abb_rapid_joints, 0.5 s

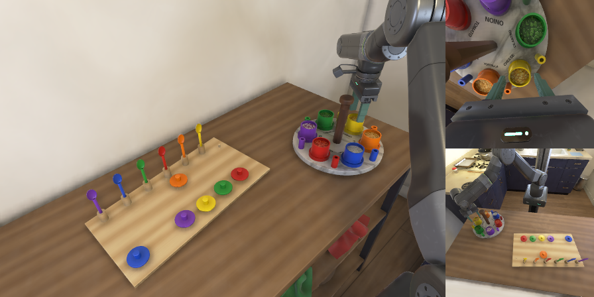R joints 36 61 49 0 70 88, 567 -450 89, 0 0 -100, 83 -55 0, 62. Torso joints 503. Base. Camera 99 313 631, 68 -36 -64, -52 -85 -7
MoveAbsJ [36.0,61.0,49.2,-0.1,69.7,87.6], vmax, fine, tool0;
g_MoveTo 61.6;
Set_torso [503.2];
Set_base [0.0,0.0,0.0];

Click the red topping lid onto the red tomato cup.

MoveAbsJ [28.8,58.7,44.2,-0.2,77.1,93.8], vmax, fine, tool0;
g_MoveTo 31.6;
Set_base [-0.1,0.0,0.0];
